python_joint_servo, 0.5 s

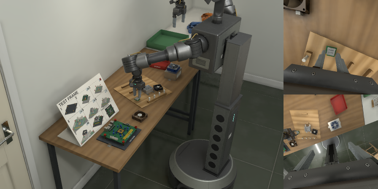R joints 154 11 -121 121 -42 46 -158, 376 -89 490, 0 0 -100, 0 -100 0, 110. L joints 73 44 -104 103 -68 -17 56, 446 313 54, -1 0 -100, 100 -3 -1, 33. Torso joints 855. Base. Camera -739 1876 1400, 49 -67 -56, -80 -59 1
right.servo_j([2.689, 0.200, -2.117, 2.117, -0.730, 0.796, -2.753])
right.gripper.move(0.110)
left.servo_j([1.281, 0.771, -1.809, 1.805, -1.192, -0.296, 0.971])
left.gripper.move(0.033)
torso.move(0.855)
base.move(0.000, 0.000, 0.000)

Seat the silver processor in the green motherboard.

right.servo_j([2.689, 0.201, -2.118, 2.117, -0.730, 0.796, -2.754])
left.servo_j([1.246, 0.766, -1.814, 1.772, -1.149, -0.324, 0.927])
